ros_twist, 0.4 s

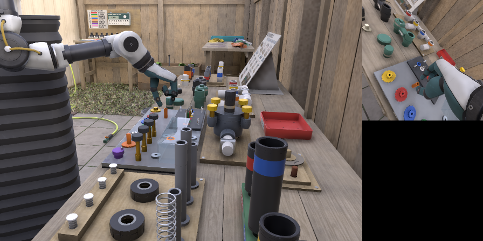R 434 -314 70, 6 0 -100, 100 -5 6, 11, tips 15 28 125, 15 65 126, 7 43 74, -10 40 66, -21 39 60. Base. Camera 127 -1180 326, 36 87 -33, 92 -39 0

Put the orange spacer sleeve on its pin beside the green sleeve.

twist: {linear: {x: 0.001, y: -0.001, z: -0.035}, angular: {x: 0.00, y: 0.00, z: 0.00}}
gripper: {position: 0.011}
thumb: {thumb_x: 0.000, thumb_y: 0.000, thumb_z: 0.000}
index: {index_x: 0.000, index_y: 0.000, index_z: 0.000}
middle: {middle_x: 0.000, middle_y: 0.000, middle_z: 0.000}
ring: {ring_x: 0.000, ring_y: 0.000, ring_z: 0.000}
little: {little_x: 0.000, little_y: 0.000, little_z: 0.000}
cmd_vel: {linear: {x: 0.000, y: 0.000}, angular: {z: 0.000}}
